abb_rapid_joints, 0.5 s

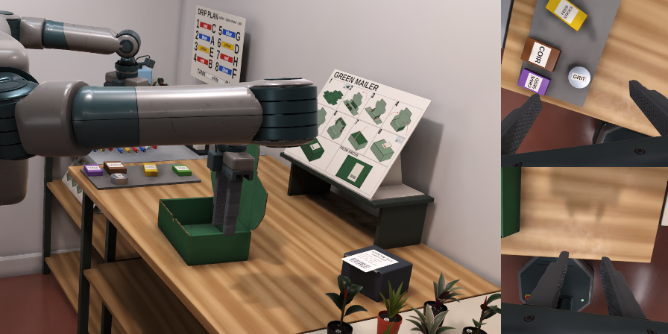R joints 104 41 -106 121 -85 79 -97, 509 -176 174, 0 0 -100, -8 -100 0, 46. L joints 99 74 -99 100 88 -87 52, 553 546 177, 6 5 -100, 46 -89 -2, 128. Torso joints 730. Base. Camera -158 -1354 721, 50 82 -29, 87 -49 11
T_ROB_R: MoveAbsJ [103.6,40.7,-106.1,121.3,-85.0,78.6,-96.8], vmax, fine, tool0;
T_ROB_R: g_MoveTo 45.9;
T_ROB_L: MoveAbsJ [98.9,74.4,-99.3,99.5,88.1,-87.1,52.3], vmax, fine, tool0;
T_ROB_L: g_MoveTo 127.7;
Set_torso [729.6];
Set_base [0.0,0.0,0.0];

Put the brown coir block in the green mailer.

T_ROB_L: MoveAbsJ [98.7,76.0,-98.4,96.1,88.7,-87.5,54.0], vmax, fine, tool0;
Set_base [0.2,0.1,0.0];
